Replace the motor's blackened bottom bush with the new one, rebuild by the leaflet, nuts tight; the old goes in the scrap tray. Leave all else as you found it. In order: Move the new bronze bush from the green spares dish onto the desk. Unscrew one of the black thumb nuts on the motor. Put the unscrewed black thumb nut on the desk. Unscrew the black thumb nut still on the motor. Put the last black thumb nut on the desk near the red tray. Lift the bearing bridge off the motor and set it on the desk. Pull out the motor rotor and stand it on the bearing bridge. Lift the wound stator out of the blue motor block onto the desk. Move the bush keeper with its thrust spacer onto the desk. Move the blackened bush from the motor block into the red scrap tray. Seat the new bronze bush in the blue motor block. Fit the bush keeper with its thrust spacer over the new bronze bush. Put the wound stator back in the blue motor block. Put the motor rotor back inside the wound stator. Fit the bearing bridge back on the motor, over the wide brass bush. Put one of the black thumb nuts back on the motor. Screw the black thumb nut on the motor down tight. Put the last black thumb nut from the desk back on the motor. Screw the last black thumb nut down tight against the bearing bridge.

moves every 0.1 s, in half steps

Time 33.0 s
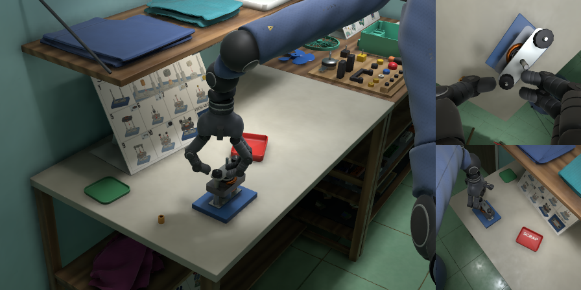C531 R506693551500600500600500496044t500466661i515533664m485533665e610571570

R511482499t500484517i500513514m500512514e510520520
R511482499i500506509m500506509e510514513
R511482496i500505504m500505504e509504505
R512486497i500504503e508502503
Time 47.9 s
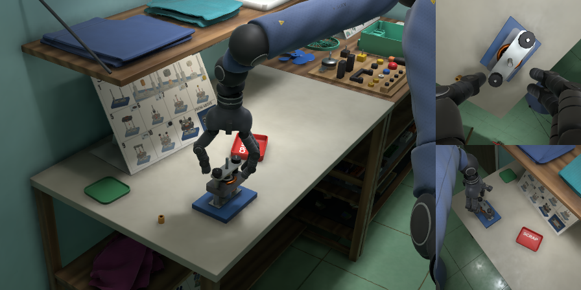C531 R510689552500600501600500497074t500450677i515546678m485546678e615575575

R475498496
R476496499
R483496499
hold
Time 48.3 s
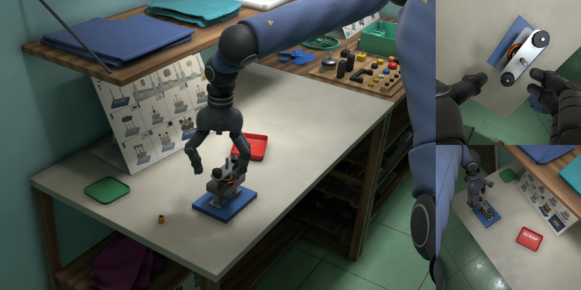C531 R505689551501600500600499497072t500452677i515546678m485546678e610575574

hold
Rt500504494i500496494m500496494
Rt500509489i500488482m500488482
Rt500511484i500489483m500489484
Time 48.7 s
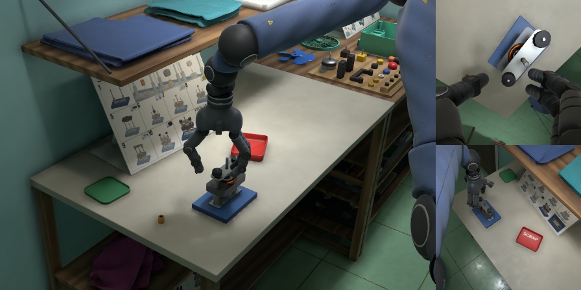C531 R505689551500600500600500497061t500457671i515540671m485540671e610575574

Rt500511487i500490489m500490489
Rt500507492i500490497m500490497
Rt500504497i500494499m500494499
Rt500503500i500495500m500495500
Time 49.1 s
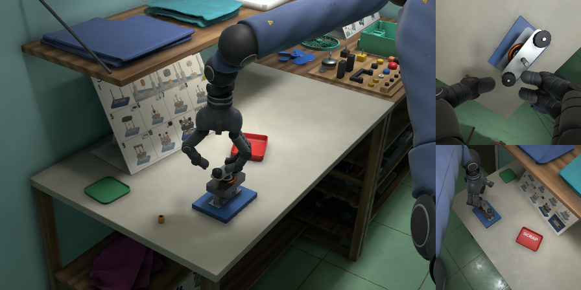C531 R505689551500600500600500497037t500468658i515527660m485527660e610575574

Rt500505501i500495500m500495500
Rt500506500
Rt500504499i500499499m500500499
Rt500507497i500496498m500496498
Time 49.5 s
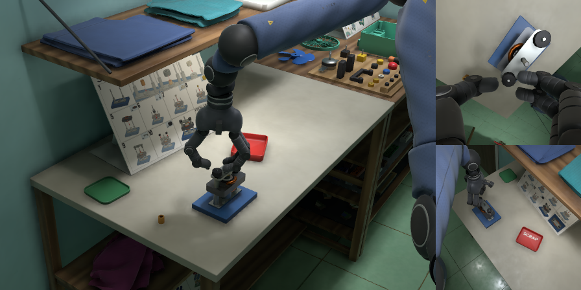C531 R505689551500600500600500497027t500473658i515523660m485523660e610575574

Rt500499500i500499500m500499500
Rt500503499i500495499m500494499
Rt500500501i500501501m500501501
Rt500504499i500497499m500498499
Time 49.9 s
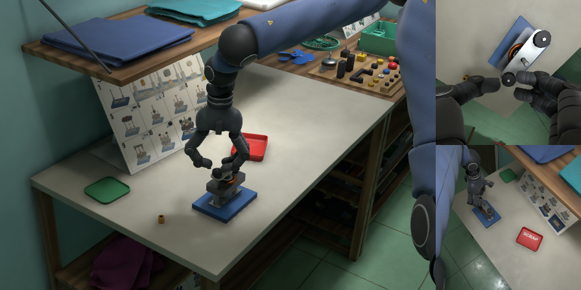C531 R505689551500600500600500497022t500476658i515521659m485520659e610575574

R501502498t500500501i500502501m500503501
R501508498m500502501
R501512498
R501512498
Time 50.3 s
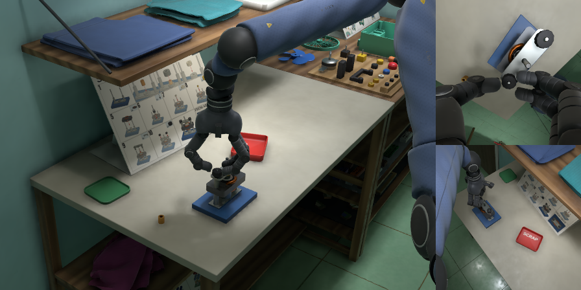C531 R504692551500600500600500497023t500477658i515522660m485522660e609576575

R504510498
R504506498
hold
R501498498
Rt500505500i500496500m500496500
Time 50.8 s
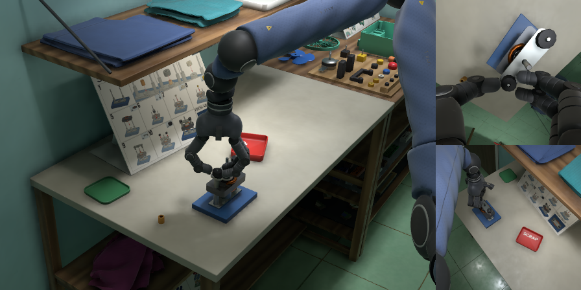C531 R505693551500600500600500497023t500477658i515522660m485522660e609576576

Rt500502499i500498499m500498499
Rt500506497i500495498m500495498
Rt500510494i500492496m500492496
Rt500513493i500490495m500490495
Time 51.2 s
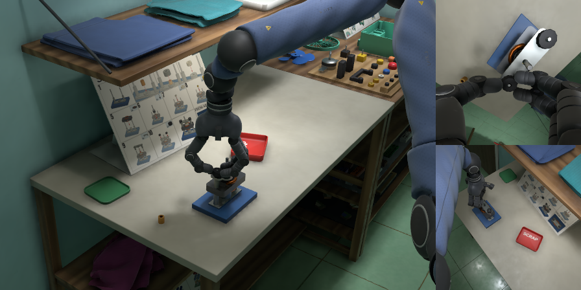C531 R504693552500600500600500497015t500480657i515517658m485518659e609576576

Ri500492496
Rt500514494i500491496m500490496
hold
Rt500513494
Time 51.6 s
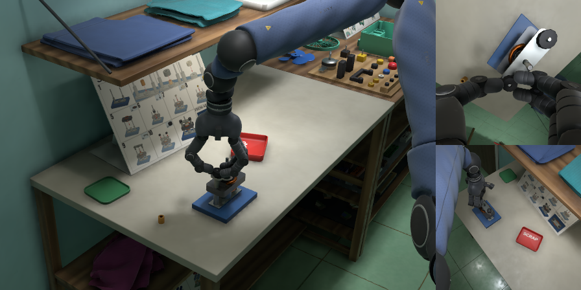C531 R504693552500600500600500497015t500481658i515517659m485518659e608576575

Rt500511495i500492497m500491496
Rt500509495i500493497m500492496
Rt500508496i500495498m500493497
R504496498t500507496m500494497
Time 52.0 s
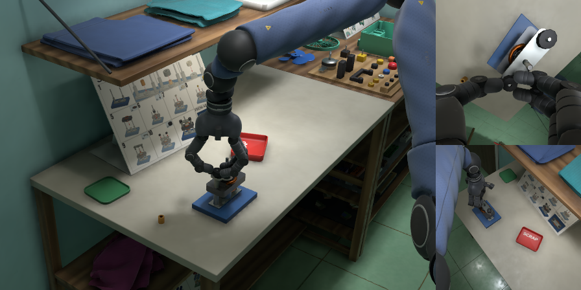C531 R504693552500600500600500497015t500481658i515517659m485518659e609576575

R504492498t500507497i500496498
Rt500506497m500495498
hold
hold
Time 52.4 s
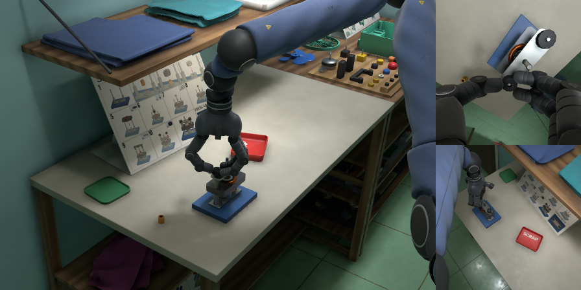C531 R504693552500600500600500497015t500481658i515517659m485518660e609576575

R504478498i500497498
R504462495m500496498e510484487
R499458484500508500500i500497499e504482485
R492468471500516500500e490488490
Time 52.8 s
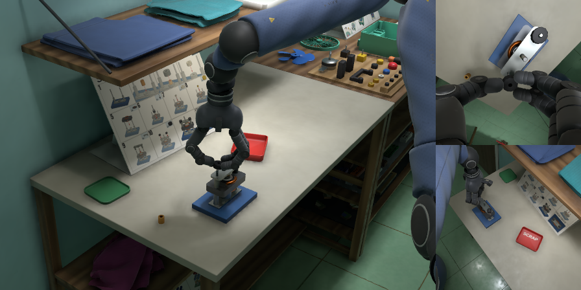C531 R504686549500600500600500493015t500481658i515517659m485519660e610573573

R483494456500526500500e473500499
R479518446500532500500e461510505
R478536437499536502500e450518509
R478546434499538502500
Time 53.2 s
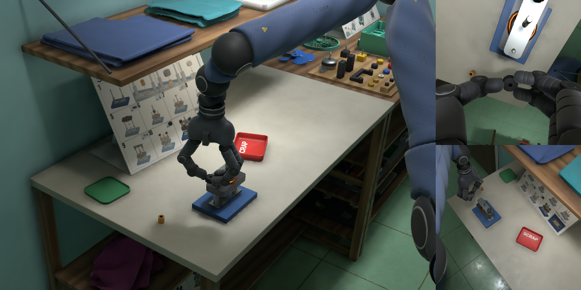C531 R499691538500600501595500469015t500481658i515518659m485519660e602573572

R479560436499538502500
R479574436499538502500
R482584445497532500500
R488590457497524500500
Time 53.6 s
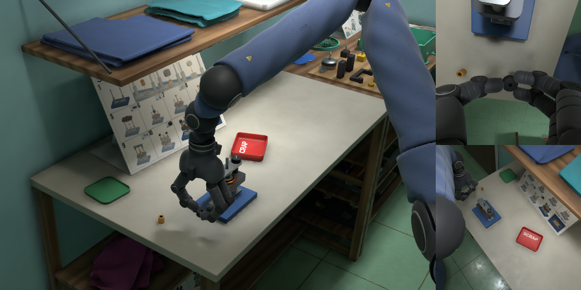C531 R495708526501600501584499446015t500481658i515518660m485519660e586578572

R492578474498514503500t500504498m500495497
R497560488498508503500
R501540496
R504526498t500503499i500497499m500496498
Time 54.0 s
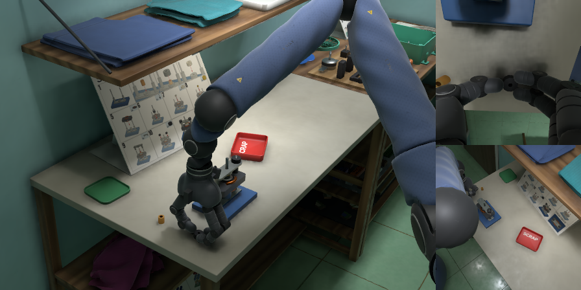C531 R494721523500600500581500441015t500481658i515517659m485519660e578584575

Rt500501500i500499500m500499500
R501500498t500499500i500501500m500501500
Rt500498500i500503500m500502500
Rt500497500i500503500m500503500
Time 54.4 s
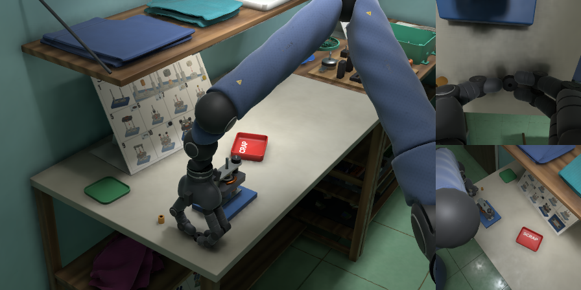C531 R494722523500600500581500441018t500479658i515519659m485520660e577585575

Ri500503500
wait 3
Rt500499500
hold
Ri500501501
hold
R501494498t500496500i500505500m500504500
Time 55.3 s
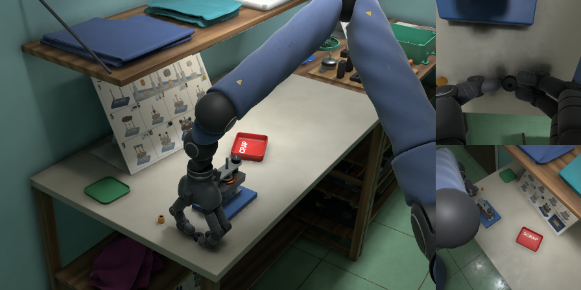C531 R494722523500600500581500441023t500476658i515522660m485522660e577585575

R501478498
R503458500
R506432505502502501500
R510414513502506501500
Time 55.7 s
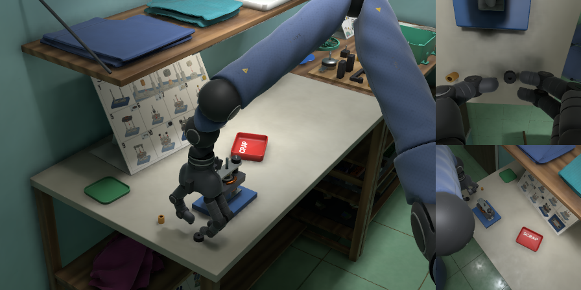C531 R494711524499600500580501440031t500473658i515526660m485526660e582582574

R519406530501512498500
R526408548500518497500
R532416563501524498500
R537424572501526498500
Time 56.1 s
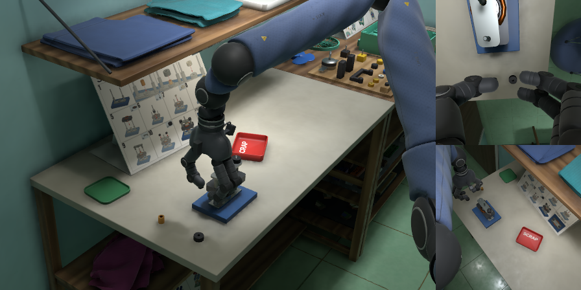C531 R500693536499600500571500429031t500473658i515526660m485526660e598578576

R543434579501530498500
R544444583501532498500e572500508
R548456588502534497500e571476484
R548464591502534497500e567474479
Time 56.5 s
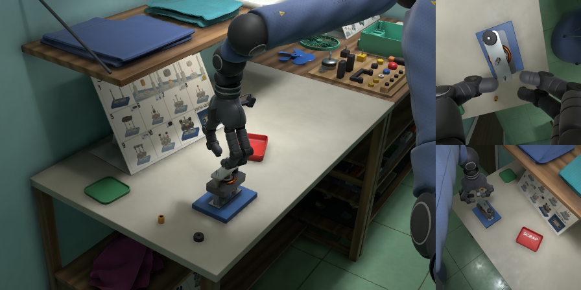C531 R510682554499600499552500414031t500473658i515526660m485526660e616577576

R546478587503534500500e556496496
R540496579503530500500
R528514555502520497500
R515524527502510497500
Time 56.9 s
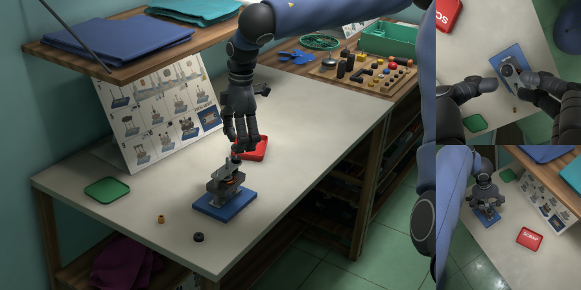C531 R517683568500600499535499407031t500473658i515526660m485526660e626578577

R505518506503504500500
hold
hold
hold
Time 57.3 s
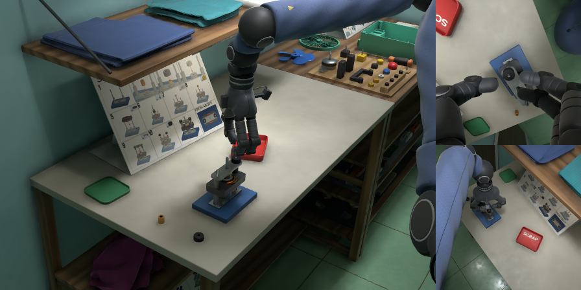C531 R517685569500600500534500406031t500473658i515526660m485526660e627579578

R503518500
R503536500
R501544498
R502536497
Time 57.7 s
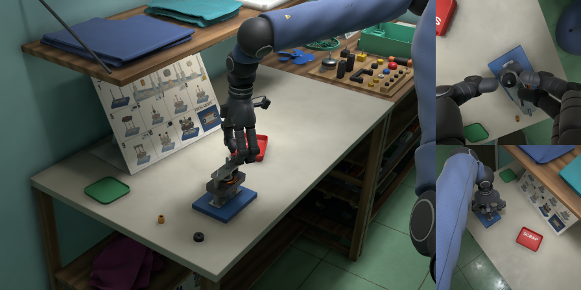C531 R517692569500600500535500406031t500473658i515526660m485526660e625582581

R502520497
hold
hold
Rt500506501i500496501m500496500
Ri500489501m500489500
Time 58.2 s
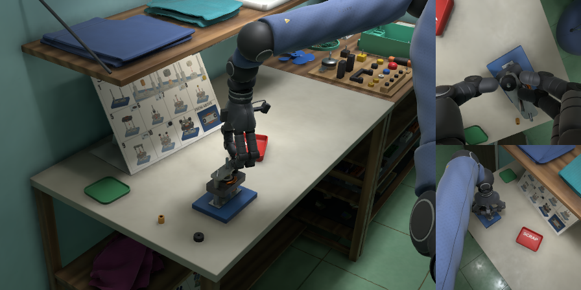C531 R517694569500600500535500406029t500474658i515526660m485525660e625584582

Rt500506500
Rt500499500i500494500m500495500
Rt500499499i500500499m500500499
Rt500505496i500497497m500496497
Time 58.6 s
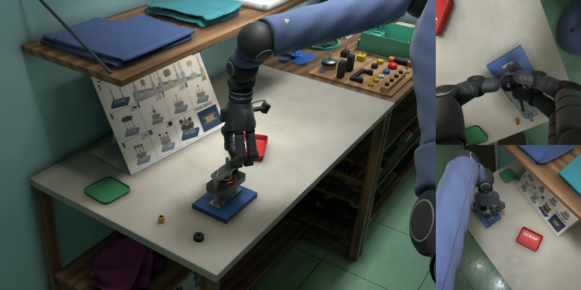C531 R517694569500600500535500406018t500477659i515517660m485518660e625584582

Rt500511494i500492495m500492495
Rt500513493i500490494m500490495
hold
Rt500513494i500488495m500488495
hold
R501498498501500498500m500487494
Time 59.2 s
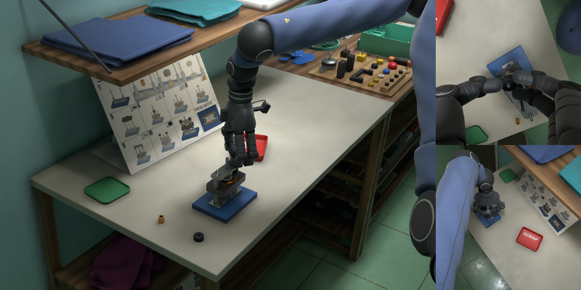C531 R517694569500600500534500406014t500479658i515516660m485517660e625584582

R501498498i500488494
hold
R501498498502494501500
R501498498502460501500
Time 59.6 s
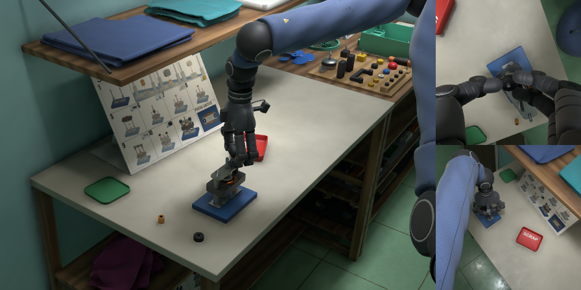C531 R517694569500600500539500408014t500479658i515516660m485517660e624583582

R501498498500424500500
R501498498500408500500
R501498498502404501500
R502498497502404501500t500512495i500489494m500488494
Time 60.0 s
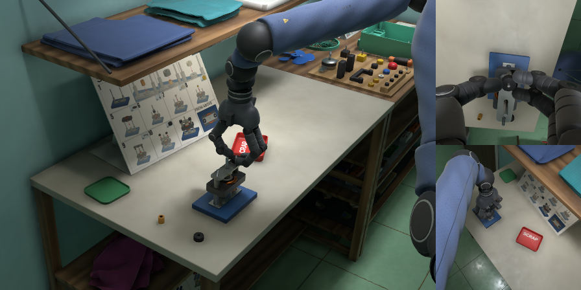C531 R517694569500600500589500454014t500479658i515516660m485517660e624580579

R501498496502404501500e496476479
R501500496502422501500
R502500497500458500500
R502500497500488500500
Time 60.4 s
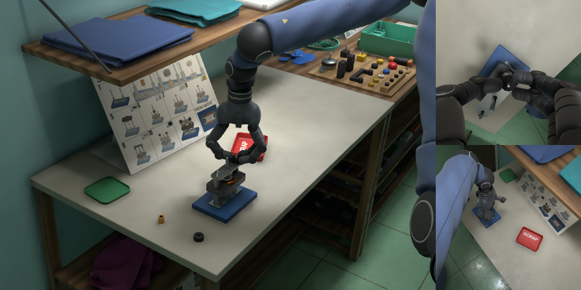C531 R517694569500600500600500497014t500479658i515516660m485517660e624575575

hold
hold
R501496498500500500500
hold
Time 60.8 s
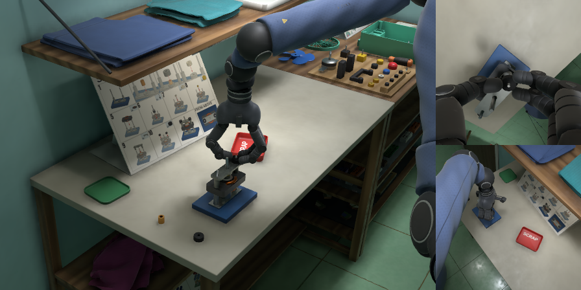C531 R517694569501600500600499498014t500480658i515516660m485517660e623575575

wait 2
Rt500507497i500492496m500492496
Rt500502499i500498499m500498499
Rt500499500i500501500m500501500
Rt500497500i500503500m500503500
Rt500497500i500504500m500503500
Ri500503500
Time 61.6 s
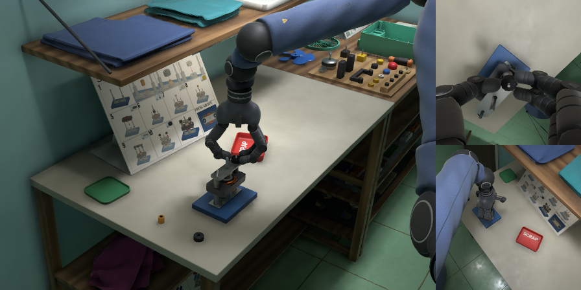C531 R517694569501600500600499497020t500476658i515519660m485520660e623575575

hold
Rt500501500i500502500m500501500
R502496497500506500500t500497501i500506500m500506500
R505490494502520501500t500488501i500514500m500514500
R505486491502534501500t500485507i500521512m500521512
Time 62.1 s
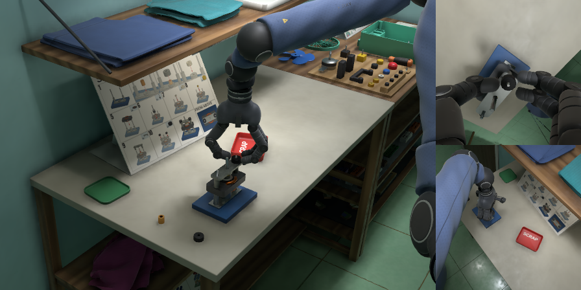C531 R517693569500600500600500491031t500472659i515525660m485526661e624575575

R505482491500540500500t500482516i500519517m500519517
R505482491500540500500t500486516
R503482492500538500500i500506507m500506507
R503482492500538500500i500502502m500502502
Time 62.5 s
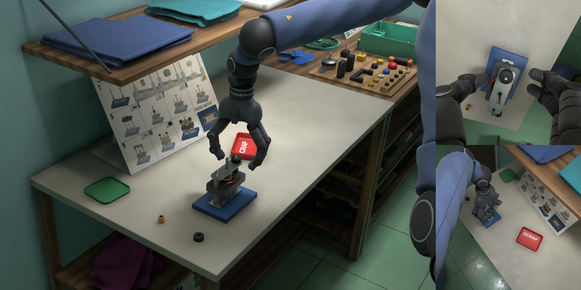C531 R518690567500600501592500462070t500453676i515545677m485546677e625576576

R503488492500540500500
R506494492500540500500
R506498492499540502500
R505498491499538502500
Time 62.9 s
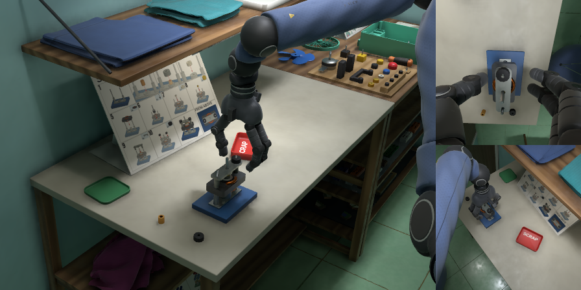C531 R519689566500600500577501436072t500452677i515546678m485547678e627578577

R505498491500538500500
R503496492500540500500
R503496492500540500500
R505496491500538500500
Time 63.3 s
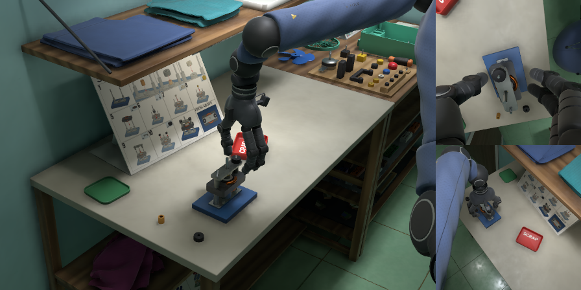C531 R519689564499600501555501416072t500452677i515546678m485547678e627580579

R505498491500538500500
R505498494500534500500
R504498495500520500500
hold
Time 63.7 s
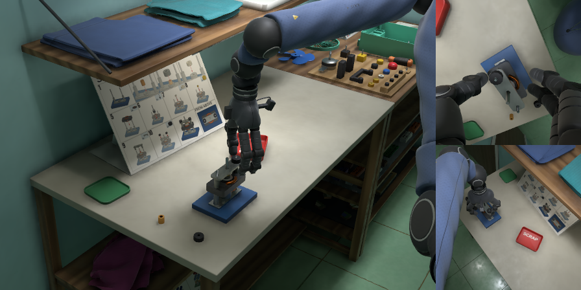C531 R520689563500600501534501406072t500452677i515546678m485547678e627581580

hold
R493496487498498499500
R486496476
R486498469
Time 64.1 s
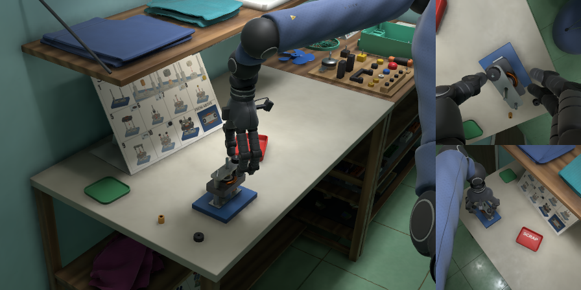C531 R518689561500600500534500406074t500451677i515546678m485547678e624581580

R492498468
R502498468
R512498471t500504500e506502502
R521498476t500505500
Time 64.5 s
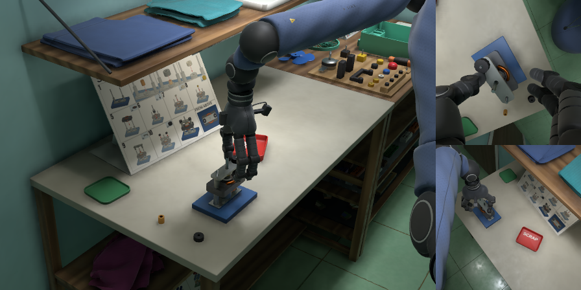C531 R517689555500600501535501406075t500449677i515546678m485547678e623580579

R528498484t500506500
R532500495
R536502503
R533500510
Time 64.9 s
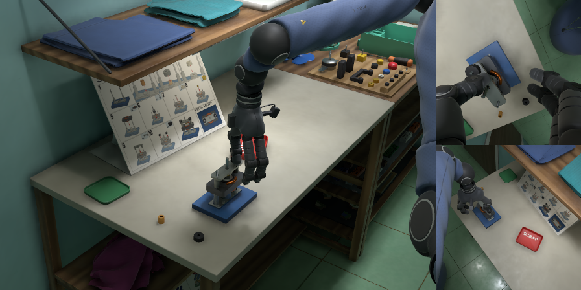C531 R522689553500600501535501406067t500457676i515546678m485547678e628581579

R525498514t500497500
R518498519t500496500e521498496
R514498524t500494500e519484485
R505496526t500491501e510472477
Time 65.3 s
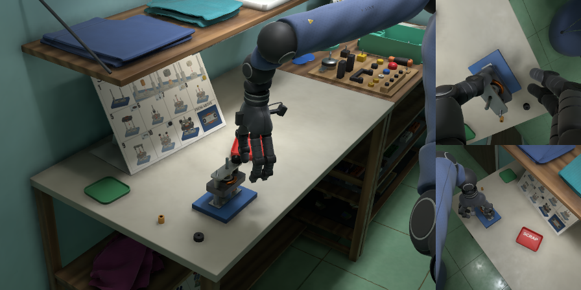C531 R527689557500600500535500406066t500458676i515546678m485547678e633580578

R493496528t500491501e498480483
R482496524t500491501e487492495
R473498515t500491500
R472498503t500493500
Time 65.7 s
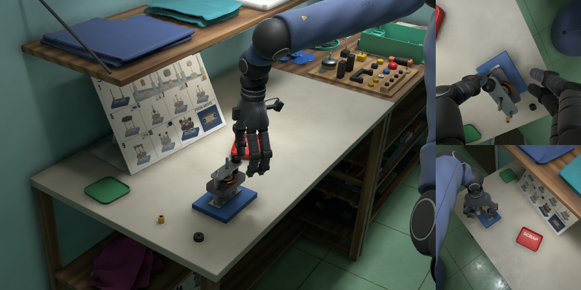C531 R524689562500600500534500406074t500450677i515546678m485547678e631576575

R474500495t500497500
R476498489t500501500
R479496484t500503500
R484496478t500504500
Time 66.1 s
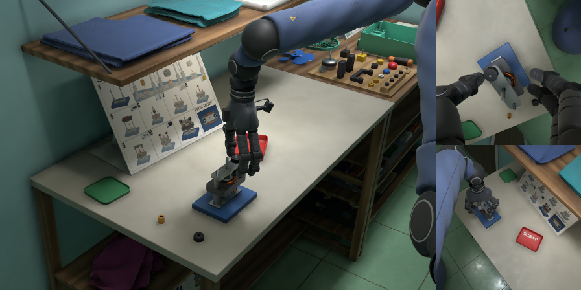C531 R518689560500600500534500406078t500446676i515546678m485547678e625575575

R491496475t500505500
R499498472t500506500
R509498472t500507500
R521498476t500508500
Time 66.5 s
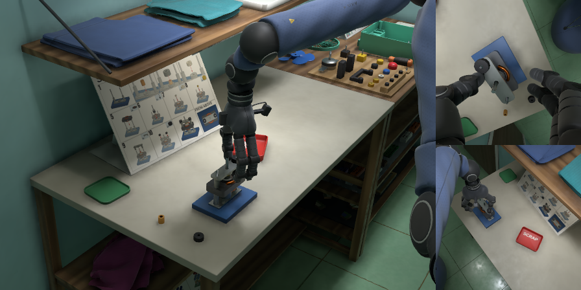C531 R517689555500600501535501406077t500447676i515546678m485547678e623575575

R529498482t500509500
R535500494t500508500
R535500504
R530500511t500499501
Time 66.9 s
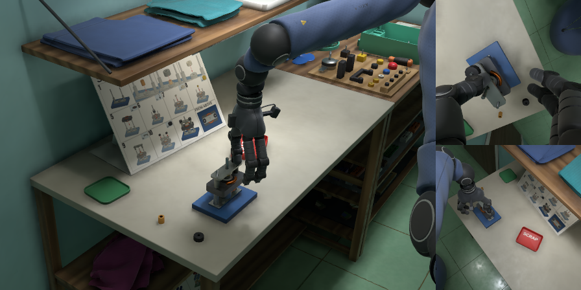C531 R522689553500600501535501406066t500458676i515546678m485547678e628576575

R524498511t500497501
R518496516t500495501
R513496523t500494500
R505496526t500492500
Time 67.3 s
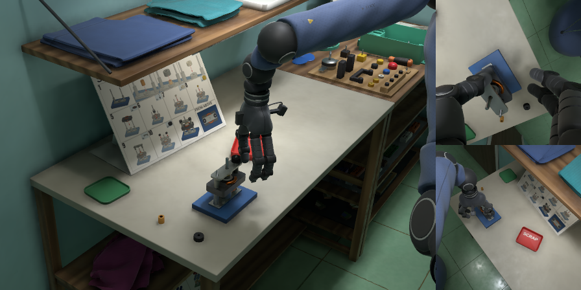C531 R527689557500600500534500406065t500459677i515546678m485547678e633577576

R493498528t500491500
R481498521t500490501
R475498513t500491501
R469498507t500493500
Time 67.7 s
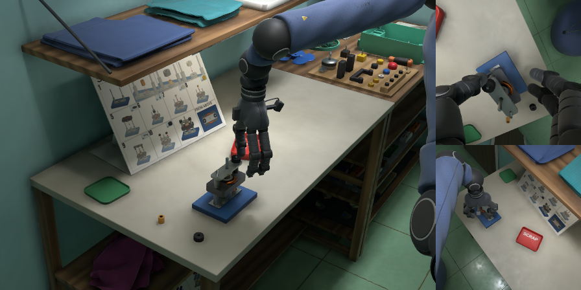C531 R524689562500600500534500406075t500450677i515546678m485547678e631577576

R469498504t500497500
R483498502t500500499
R496496499t500503500
Rt500505500
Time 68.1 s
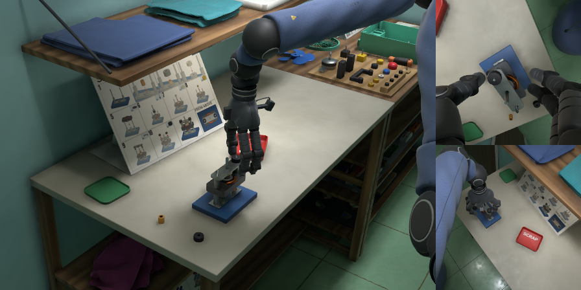C531 R519689563501600500534500406076t500448676i515546678m485547678e627577576

hold
hold
R493498489
R486496479
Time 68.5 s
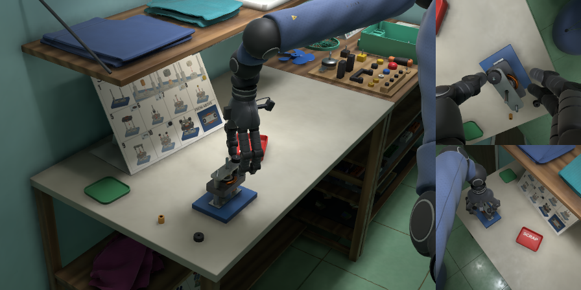C531 R519689562500600500534500406074t500451677i515546678m485547678e626577576

R487496472t500502500
R492498468
R502498468t500505499
R512498471
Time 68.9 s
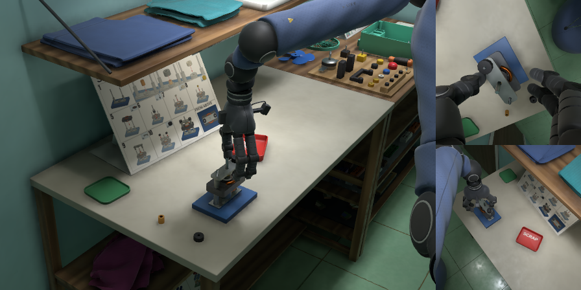C531 R516689556500600501535501406076t500448677i515546678m485547678e622576576

R521496476499500502500t500507499e518504504
R531498483
R535498494t500505500
R533500503
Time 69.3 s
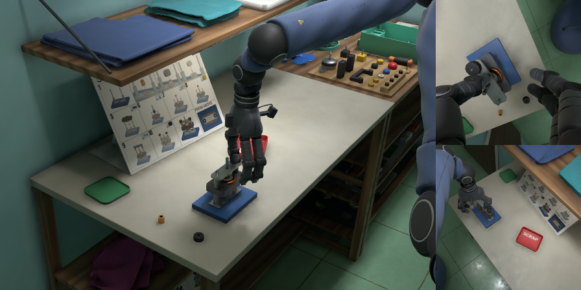C531 R521689553499600501536501407067t500457676i515546678m485547678e627576575

R528500509t500498501
R525498514t500496501
R521496519t500495501
R514498524t500493501
